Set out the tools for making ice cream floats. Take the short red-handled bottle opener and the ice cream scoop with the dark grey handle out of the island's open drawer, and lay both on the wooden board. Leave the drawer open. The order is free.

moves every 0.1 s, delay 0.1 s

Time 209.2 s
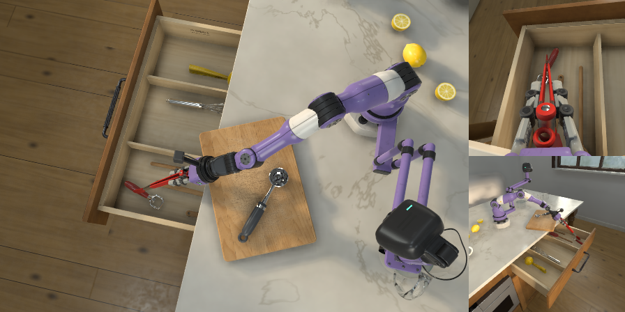C576 R459749294423563494505515599014

R500500500500500500493
R500497500500500500493
R500492500
R499488500
R499486500
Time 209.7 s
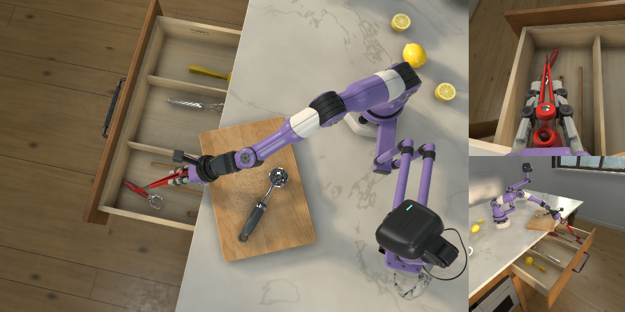C576 R459747294423564494505515599013

R499486502501501500500
R498488504502502500500
R495491505502503499500
R492495507502504498500
R492498508503504499500
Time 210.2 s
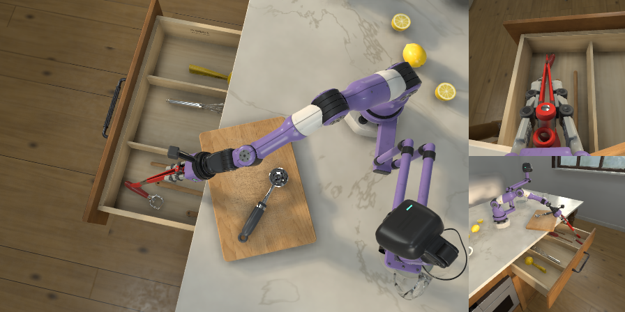C576 R457741296424565499509512599013

R493499508502503499500
R495500506
hold
hold
hold
R501506498501501500500
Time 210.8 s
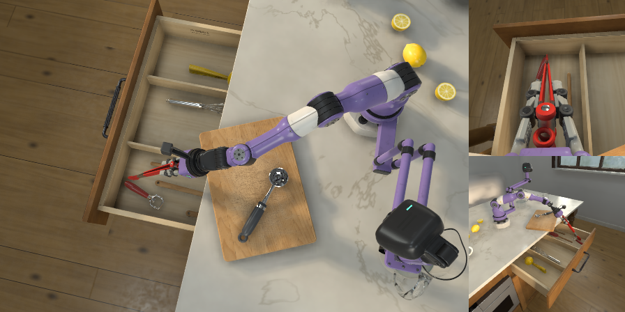C576 R455740299425567503513510599013

R503512497502501500500
R503516498
R502518500
R500516499
R499511498500500499500
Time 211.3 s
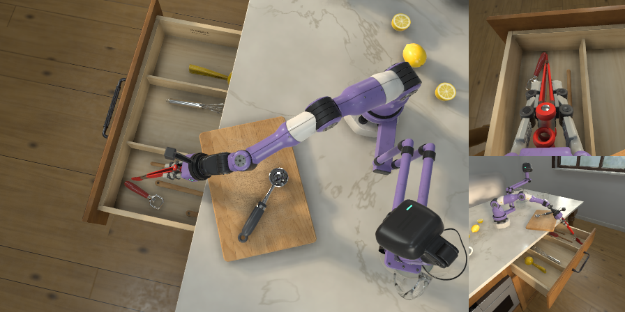C576 R456747298426567505514508599013

R499506494
R500502490
R501501488500500501500
R501501486
R501501485
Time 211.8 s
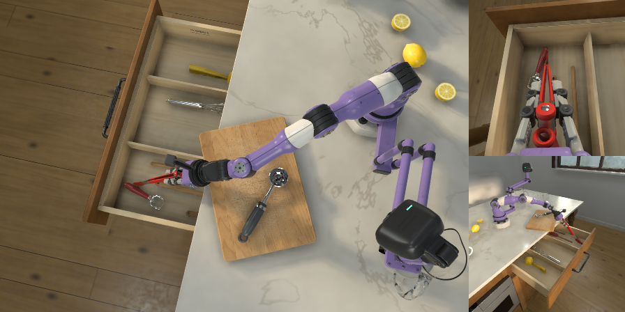C576 R455751294426567505514508599013

R500500486499499501500
R500500490499498502500
R500500493
R501500495500499501500
R501498498
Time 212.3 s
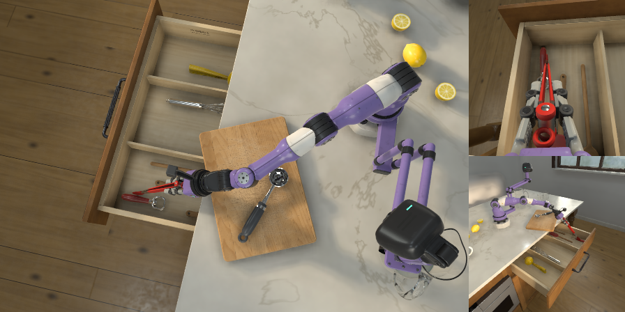C576 R456751288425566503512509599013

R499492500
R498486501
R496484501
R495487501500499501500
R494491499499497503500
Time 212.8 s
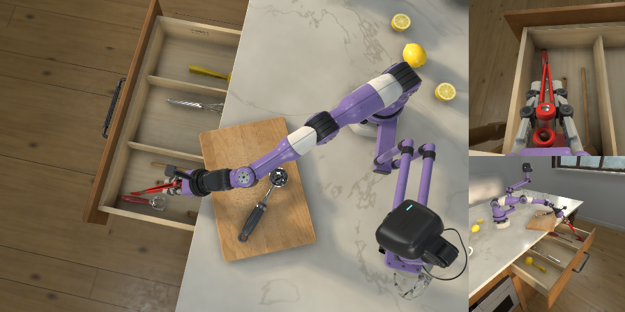C576 R455746287425566503512509599013

R494495498499497503500
R496499497500497502500
R498501498500498501500
R499501499
hold
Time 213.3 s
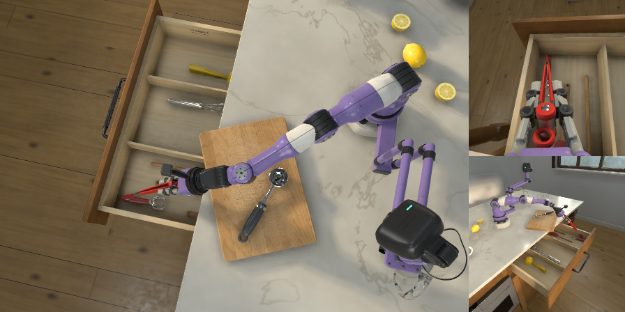C576 R453744287423563499507510599013

hold
hold
R499501500500500501500
R498504501500500502500
R497506503
R497506503499499502500
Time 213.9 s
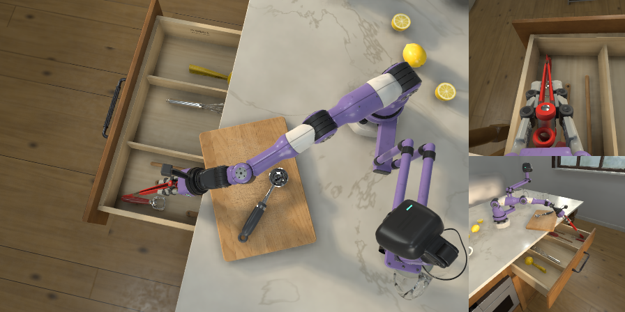C576 R452745287422562499506510599013

R497505502
R497504502500500502500
R498504502
R499503501
hold
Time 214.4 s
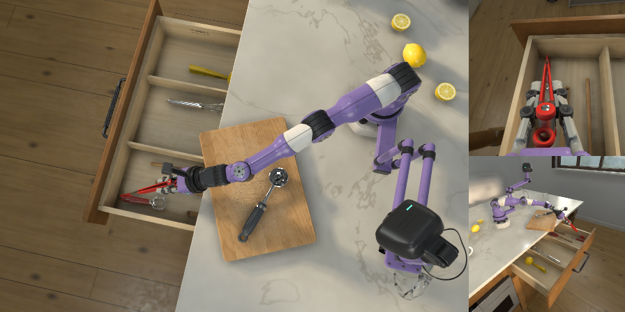C576 R451748288420560498505511599013

hold
hold
R500500500500500500512
hold
hold
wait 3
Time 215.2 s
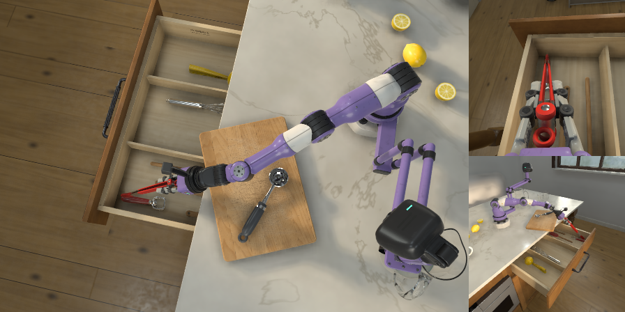C576 R451749288421561498505511599021

R500500500500500500497
hold
hold
hold
hold
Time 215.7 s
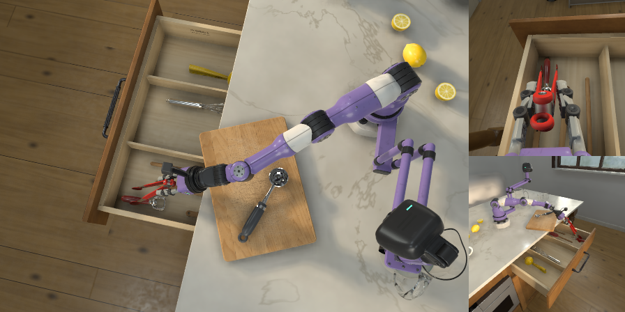C576 R451749288420561498505511599026

hold
R501500499500500499500
R502499499500500497500
R504499498500499496500
R505500498499499495500
R504500498499500495500
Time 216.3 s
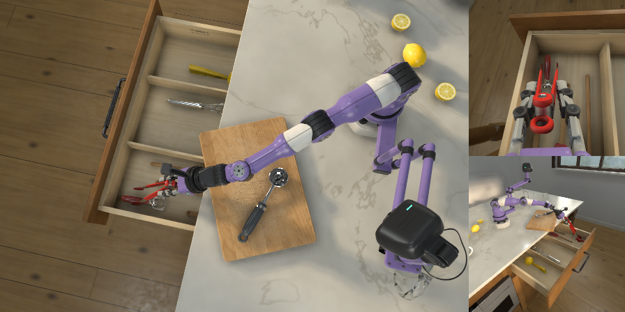C576 R452748288423564497505511599026

R503500499500500496500
R502500499
R501499499500500499500
hold
hold
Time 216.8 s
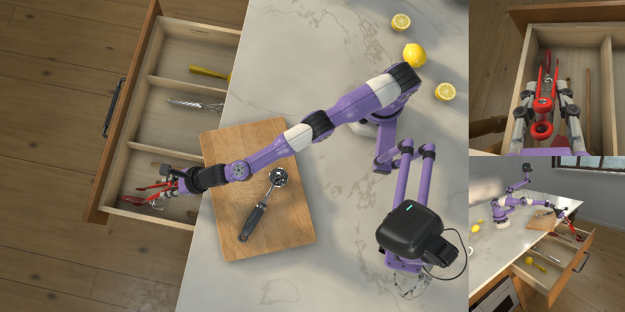C576 R454748287427568497506511599026

R500500500500500500490
R500500500500500500490
R500500500500500500490
hold
R500500500500500500490
R500500500500499500490
R500500500500499500490
